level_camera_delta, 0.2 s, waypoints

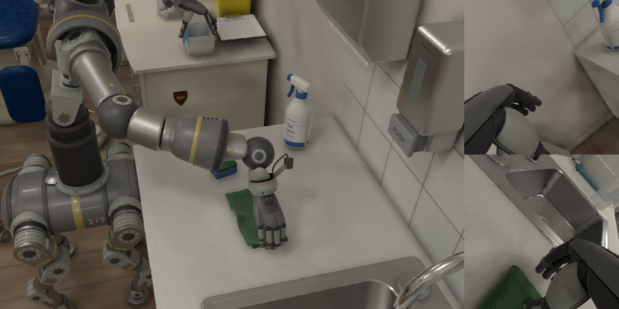R 98 885 761, -4 100 9, 33 10 -94, 35, tips 13 15 104, 18 63 105, 4 63 105, -11 64 102, -23 65 92. L -98 689 1376, 0 100 0, -97 0 -24, 81, tips 13 10 103, 18 -89 104, 3 -89 105, -11 -90 102, -24 -88 86. Camera 917, 0 65 76, 100 -1 0

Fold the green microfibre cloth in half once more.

R500518500500500500501t500500500i500500500r500500500l500500500 L500501500500500500500
